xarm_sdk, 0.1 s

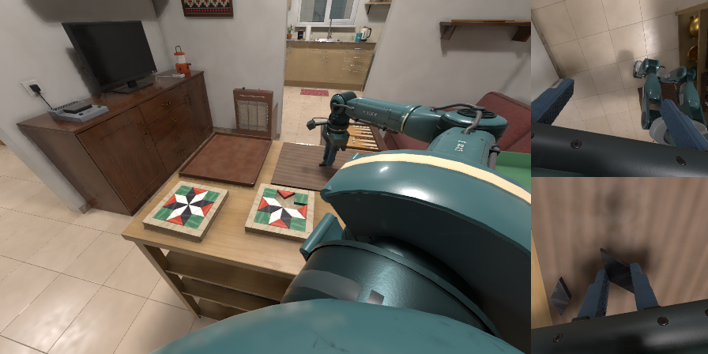R 283 -666 57, 2 0 -100, 69 -72 1, 28. L 262 402 379, 0 0 -100, 0 -100 0, 110. Base. Head -50 40. Camera 84 -65 468, 49 -59 -64, -77 -64 0
right.set_servo_cartesian([282.7, -666.1, 57.0, 179.2, -0.6, 43.9])
right.set_gripper_position(217)
left.set_servo_cartesian([261.6, 401.5, 379.1, 179.9, 0.0, 0.0])
left.set_gripper_position(850)
base.move(0.0, 0.0, 0.0)
head.move(-50.1, 40.1)

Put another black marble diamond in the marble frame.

right.set_servo_cartesian([279.4, -616.9, 71.2, 179.7, -0.6, 40.3])
right.set_gripper_position(140)
left.set_servo_cartesian([261.6, 401.6, 379.1, 179.9, 0.0, 0.0])
base.move(-0.2, 0.0, 0.0)
